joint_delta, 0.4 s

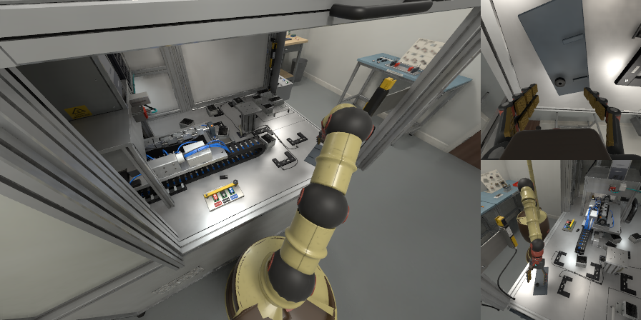R joints 53 39 12 76 -24 31 -134, 472 -684 63, 7 -45 -89, 99 16 -1, 100. Torso joints 173. Base. Camera 46 150 803, 59 -29 -76, -44 -90 0

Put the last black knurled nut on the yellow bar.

R504510500492502494497455 B500500500
